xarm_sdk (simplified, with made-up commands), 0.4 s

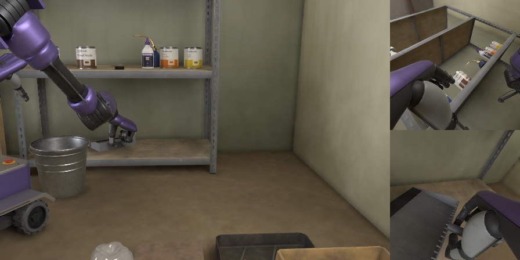R 1025 -103 150, 9 22 -97, 92 -40 -1, 3, tips 29 61 195, 32 103 197, 11 79 109, -18 75 98, -39 73 89. L 635 93 561, 86 13 -50, -51 27 -82, 168, tips 26 19 216, 37 -182 218, 7 -183 219, -22 -184 213, -49 -181 180. Camera -683 -1417 774, 87 42 -24, 44 -90 1
right.set_servo_cartesian([1025.0, -103.1, 150.1, -179.6, -13.8, 66.6])
right.set_gripper_position(15)
right.move_thumb(29.3, 61.4, 194.8)
right.move_index(31.8, 102.8, 197.0)
right.move_middle(11.4, 78.5, 109.3)
right.move_ring(-17.5, 75.4, 97.7)
right.move_little(-38.9, 73.4, 88.7)
left.set_servo_cartesian([635.5, 93.5, 560.7, -121.3, 17.3, -91.6])
left.set_gripper_position(850)
left.move_thumb(26.3, 18.6, 216.2)
left.move_index(36.8, -182.5, 218.3)
left.move_middle(7.0, -183.1, 219.2)
left.move_ring(-21.9, -184.0, 212.8)
left.move_little(-49.0, -180.8, 180.0)

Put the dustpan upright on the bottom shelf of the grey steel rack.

right.set_servo_cartesian([1027.9, -95.1, 139.0, -180.0, -13.9, 66.7])
right.set_gripper_position(0)
right.move_thumb(31.0, 81.5, 185.8)
right.move_index(34.1, 84.3, 187.1)
right.move_middle(11.4, 78.6, 109.2)
right.move_ring(-17.7, 75.6, 97.4)
right.move_little(-38.2, 73.3, 88.9)
left.set_servo_cartesian([635.3, 93.4, 560.7, -121.3, 17.3, -91.6])
left.move_thumb(26.3, 18.5, 216.2)
left.move_index(36.8, -182.4, 218.3)
left.move_middle(7.0, -183.0, 219.2)
left.move_little(-49.1, -180.8, 180.0)
